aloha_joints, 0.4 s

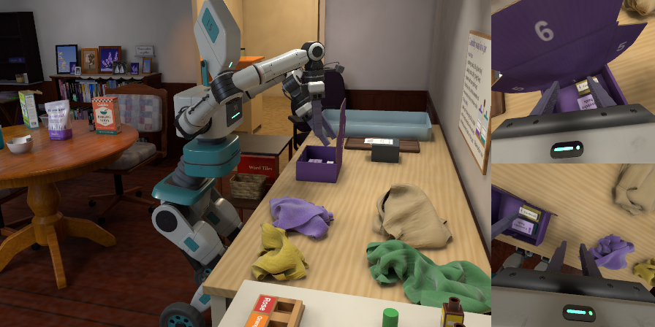R joints 128 36 -105 73 -66 103 22, 519 -255 231, 8 0 -100, 24 -97 2, 34. L joints 117 14 -99 100 -101 77 74, 532 -13 137, 59 -6 -81, -22 -97 -9, 70. Torso joints 209. Base. Camera 722 -1744 609, -28 91 -31, 96 28 -3
[2.042, 0.240, -1.727, 1.742, -1.754, 1.352, 1.296, 0.55, 2.241, 0.634, -1.834, 1.268, -1.150, 1.802, 0.378, 0.26, 0.209, 0.000, 0.000, 0.000]

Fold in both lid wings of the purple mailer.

[2.070, 0.451, -1.621, 1.677, -1.466, 1.433, 0.499, 0.29, 2.174, 0.524, -1.762, 1.163, -1.183, 1.811, -0.078, 0.26, 0.209, 0.000, 0.000, 0.000]
